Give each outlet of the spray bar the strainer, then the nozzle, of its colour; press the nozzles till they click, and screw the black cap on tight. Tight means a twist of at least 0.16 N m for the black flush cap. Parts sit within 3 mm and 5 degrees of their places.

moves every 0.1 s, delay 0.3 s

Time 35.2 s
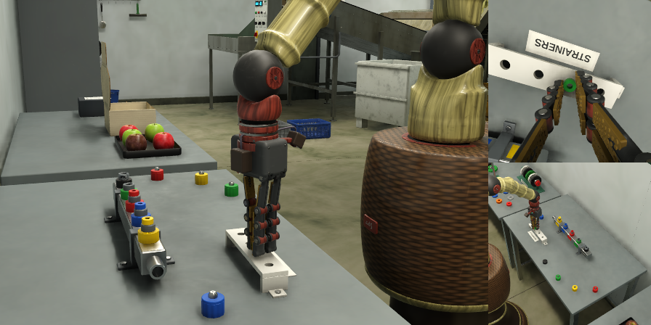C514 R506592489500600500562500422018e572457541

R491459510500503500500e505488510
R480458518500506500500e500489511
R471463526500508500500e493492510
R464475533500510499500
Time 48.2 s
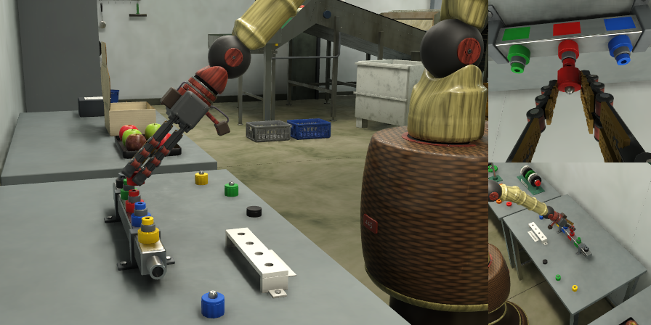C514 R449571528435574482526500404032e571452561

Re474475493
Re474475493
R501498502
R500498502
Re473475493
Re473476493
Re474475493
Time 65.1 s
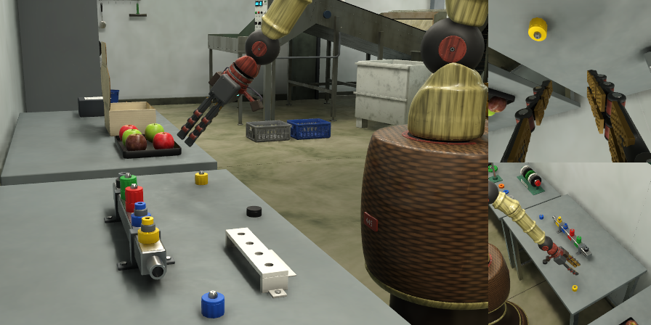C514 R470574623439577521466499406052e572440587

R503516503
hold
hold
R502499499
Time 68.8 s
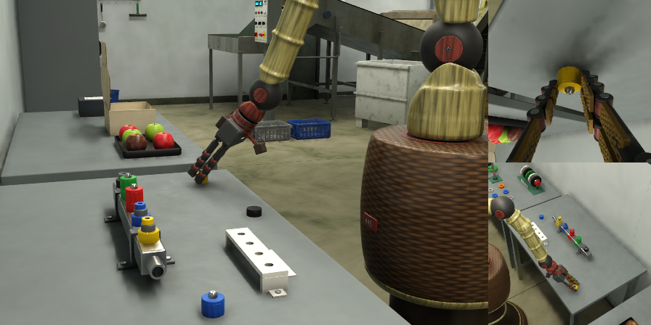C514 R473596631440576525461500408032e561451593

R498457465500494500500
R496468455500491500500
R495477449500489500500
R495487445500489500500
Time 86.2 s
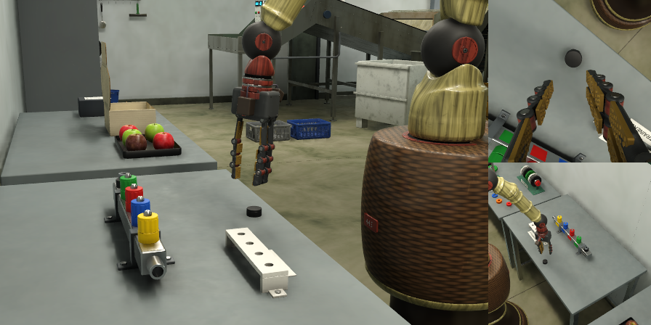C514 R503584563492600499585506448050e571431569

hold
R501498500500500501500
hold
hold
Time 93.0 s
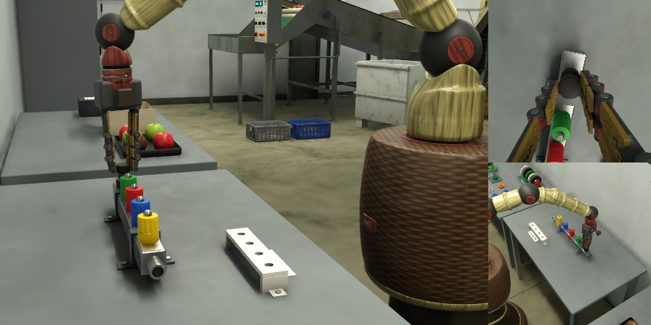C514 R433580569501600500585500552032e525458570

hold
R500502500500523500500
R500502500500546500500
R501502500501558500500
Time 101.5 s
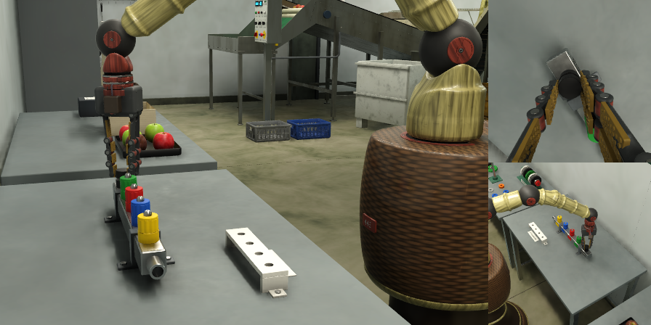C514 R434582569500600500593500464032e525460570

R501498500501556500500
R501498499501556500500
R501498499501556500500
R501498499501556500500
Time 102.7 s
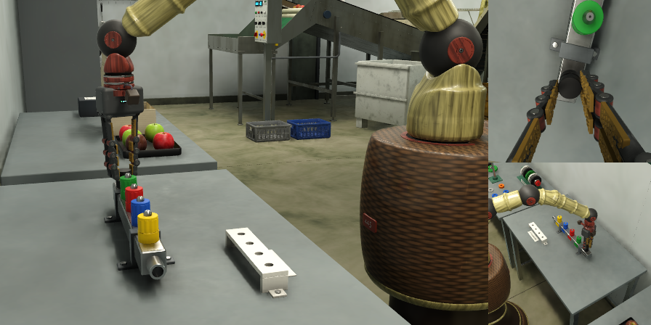C514 R434582569500600500407500463032e525459571

R500498499501556499500
R500498499501556500500
R500498499500556500500
R500498499500556500500
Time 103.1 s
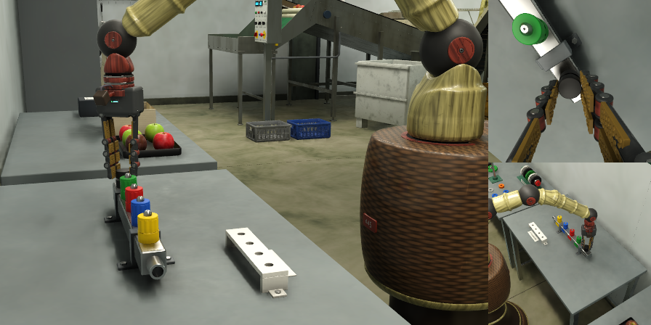C514 R434582569500600500405500531032e525459570

R500498499500552500500
R500498500500534500500
hold
hold
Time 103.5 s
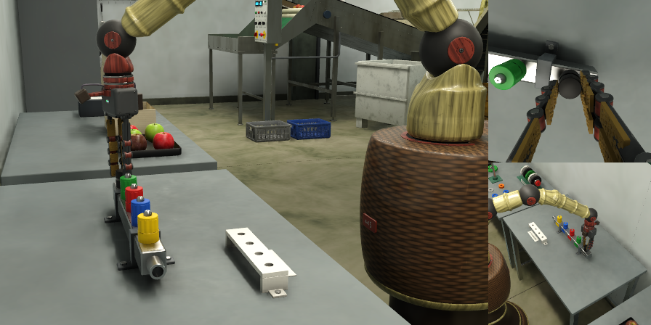C514 R434582569500600500463500593032e525459570

hold
R500498500500500500512
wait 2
Re501512498
hold
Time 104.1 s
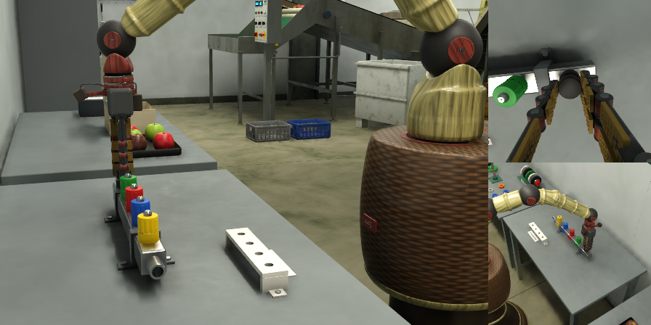C514 R434582569500600500475501597032e525459570

hold
R502498500500488500500
R502499500500467500500
R501499500500450500500
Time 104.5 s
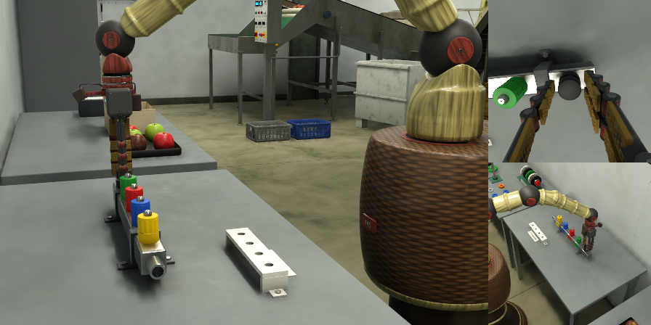C514 R433582569500600500475500597044e525460570

R501498500499444500500
R502498499499444500500
R502498500499445501500
R502498500500444501500
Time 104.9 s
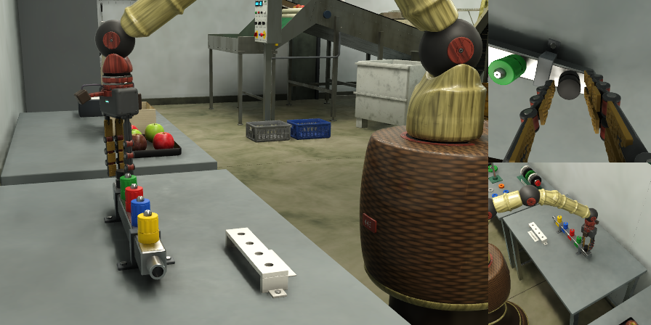C514 R433582569501600500424501565044e525460570

R501498500500444500500
R501498500500444500500
R500498500499444500500
R501498500499444500500
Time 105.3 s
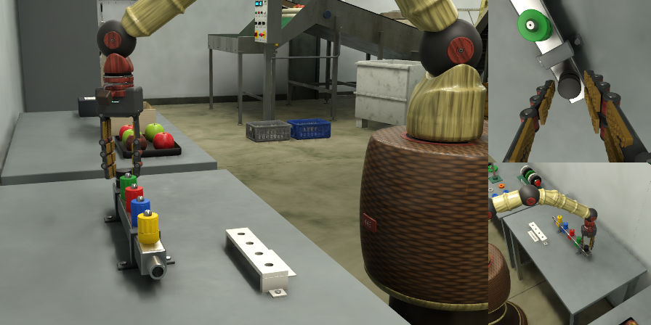C514 R434582569500600500400500501044e525460570

R501498500499445500500
R501498500500445500500
R501498500500444500500
R502499500500444500500
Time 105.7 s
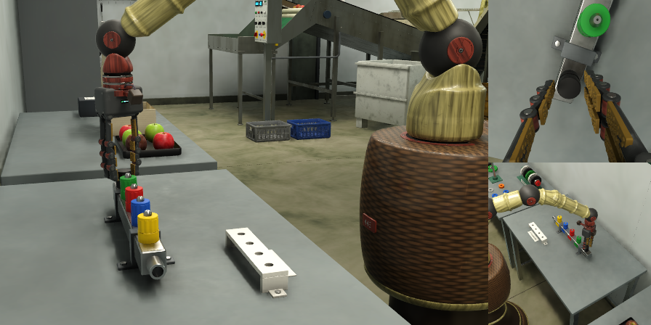C514 R434582569500600500437500423044e525459570

R502499500499444500500
R501498500499444500500
R501498500499444500500
R502498500500445500500
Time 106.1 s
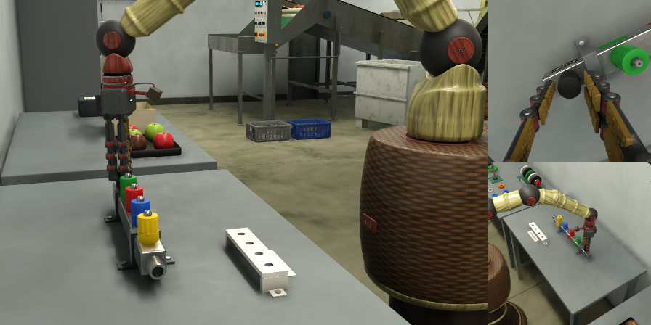C514 R434582569500600500511500401044e525459570

R502499500500445501500
R501498499499444501500
R501498500499444500500
R501498500500444500500
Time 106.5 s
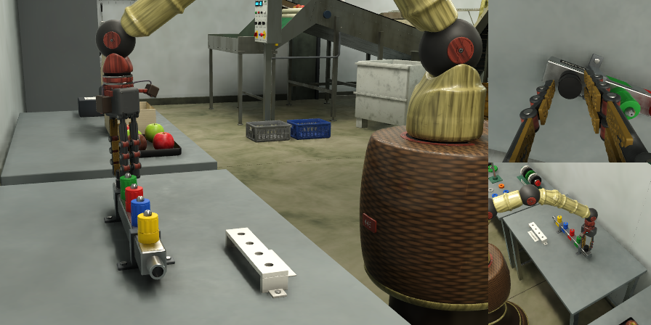C514 R434582569500600500572500431044e525459570

R501499500500444500500
R502498500500456500500
R502498500500478500500
hold
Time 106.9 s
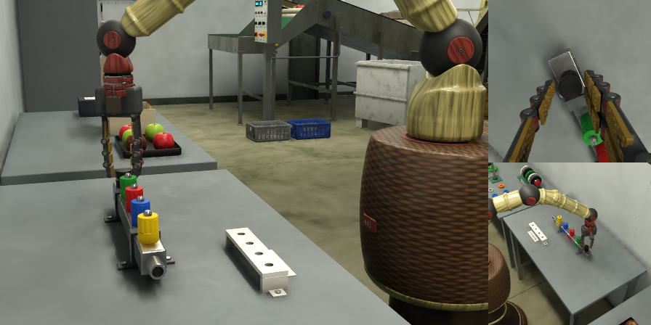C514 R434582569500600500600500504044e525459570

hold
R501498500500500500478
hold
hold
hold
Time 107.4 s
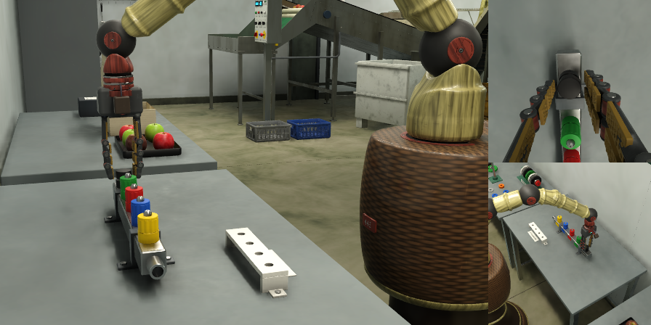C514 R434582569500600500594500533044e525459570

hold
hold
hold
Re501512500
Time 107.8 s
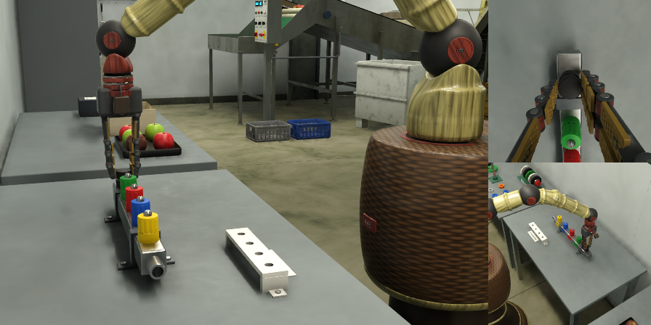C514 R434582569500600500594500533033e525459570

Re501512499
hold
hold
hold
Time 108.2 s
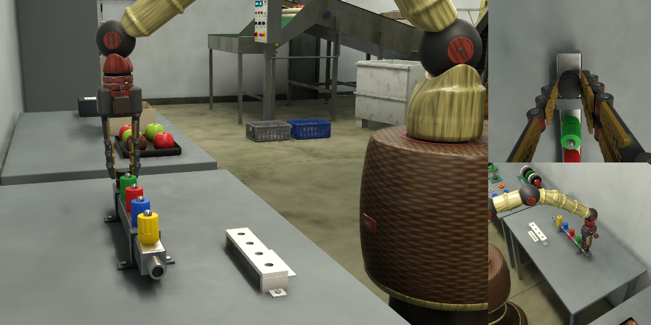C514 R434582569500600500594500533032e526460570

R501498500500522500500
R501498500500544500500
R501498500500555500500
R501498500501556500500
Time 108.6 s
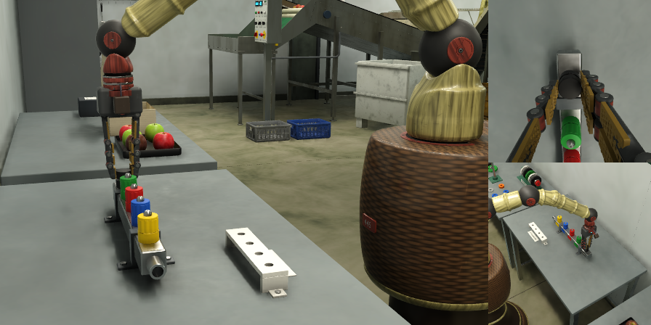C514 R434582569500600500595500531032e526460570

R501498500501556500500
R501498499501556500500
R501498499501556500500
R501498499501556500500
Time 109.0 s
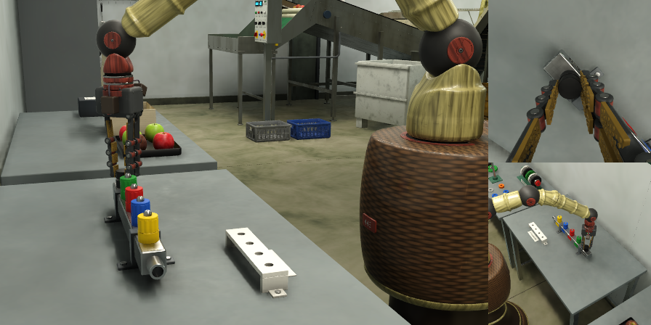C514 R434582569500600500590500456032e526460570

R501498499501556500500
R501498499501556500500
R501498499501556500500
R501498499501555500500
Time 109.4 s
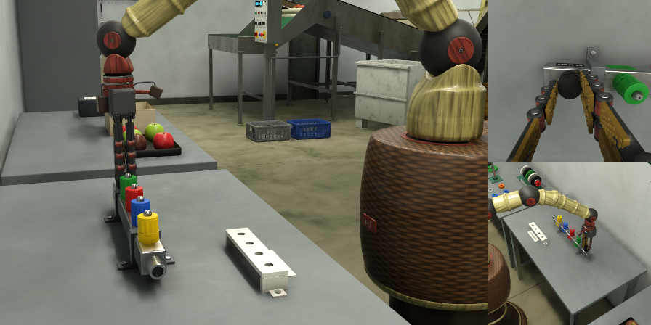C514 R434582569500600500531500405032e525460570

R501498499501555500500
R501498499502556499500
R501498499502556499500
R501498499501556499500
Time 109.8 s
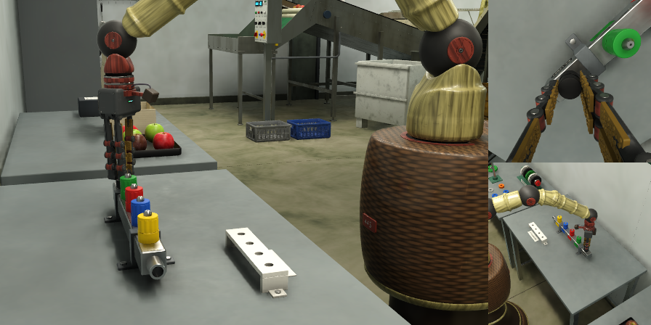C514 R434582569500600499454499411032e526460571

R501498499501556499500
R501498499501556499500
R500498500501556499500
R500498500501556499500
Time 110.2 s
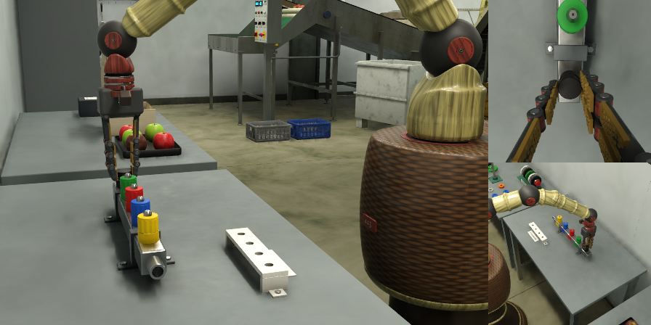C514 R434583569500600500402500482032e525459570

R500498500501556499500
R501498500500556500500
R501498500500556500500
R501498500500552500500
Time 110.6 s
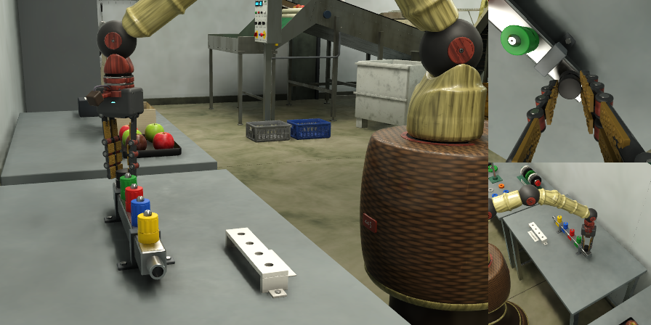C514 R434583569500600500418500558032e525460570

R501498500500533500500
R501498500500513500500
Re498513498
hold
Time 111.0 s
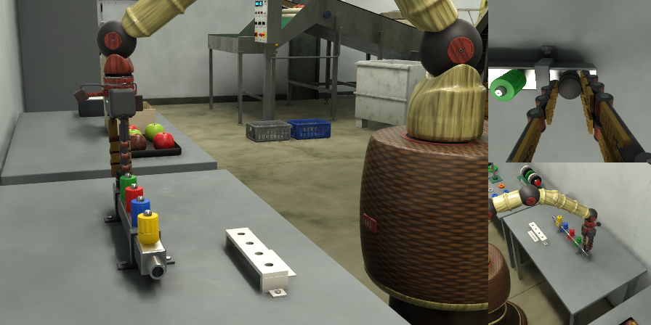C514 R434583569500600500472500596032e525459570

hold
R501498500500500500512
hold
hold
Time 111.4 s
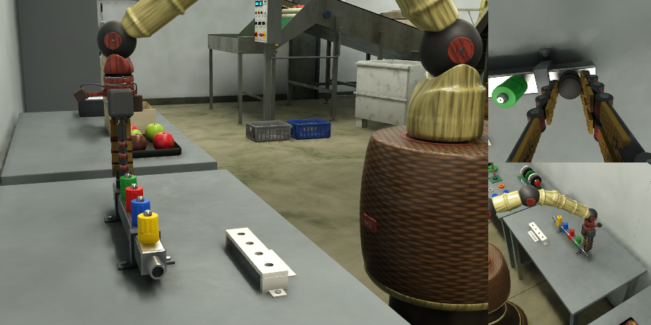C514 R434583569500600500474500597032e526460570

hold
hold
hold
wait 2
R501498500500496500500
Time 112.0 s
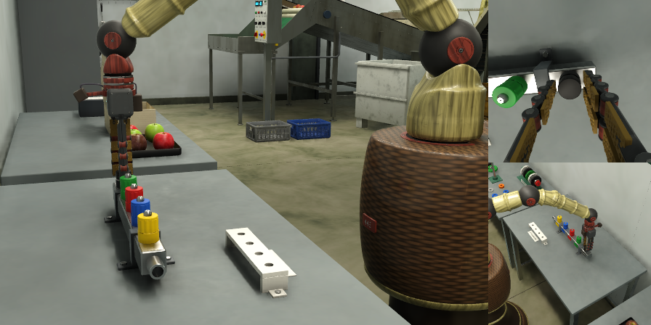C514 R434583569500600500474500597044e526460570

R501498500500478500500
R501498500500458500500
R502499500500447500500
R502499500500444500500
R502498499499444500500
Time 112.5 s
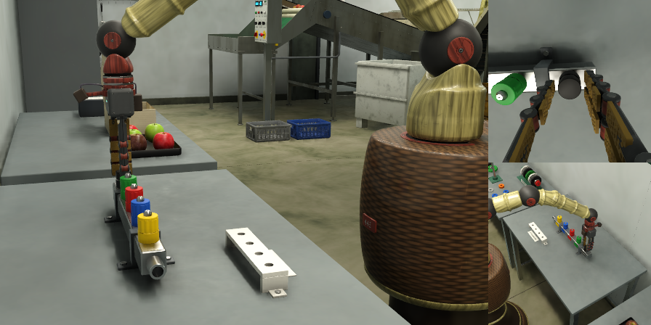C514 R433582569500600500455500589044e525460570

R501498499499444500500
R501498500499444500500
R501499500500444500500
R501498500500445500500
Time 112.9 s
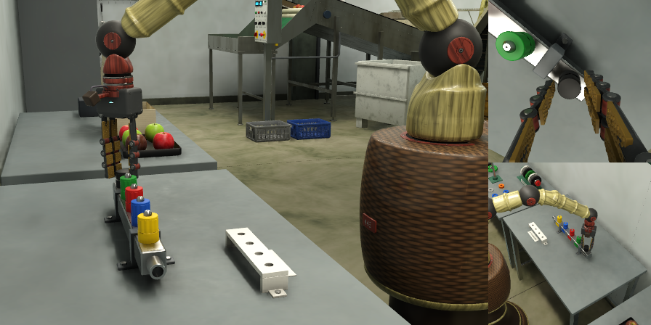C514 R434583569500600500408500540044e525460570

R502498500499445500500
R501498500499444500500
R501498500499444500500
R501498500500444500500
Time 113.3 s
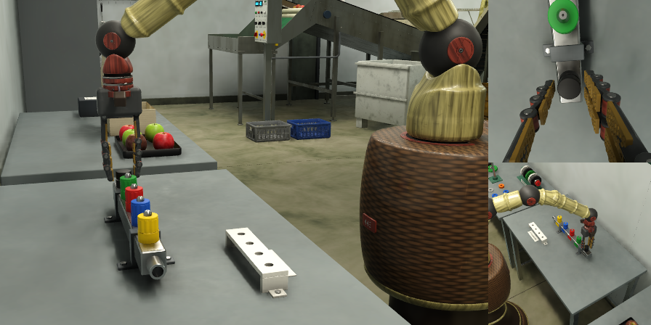C514 R434583569500600500411501454044e525460570

R501498500500444501500
R501498500499444501500
R501498500499445500500
R501498500500445500500
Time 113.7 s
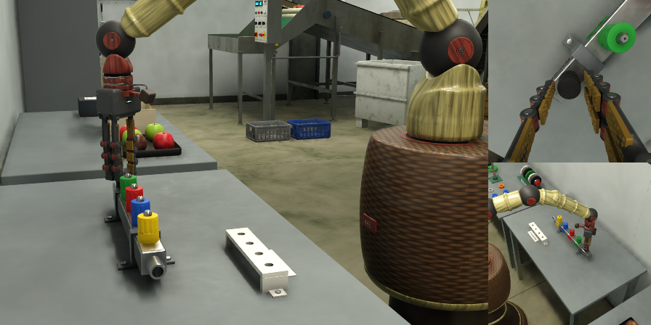C514 R434583569500600500472501404044e525460570

R501499500500444500500
R502499500500444500500
R502498500499444500500
R501498500499444500500
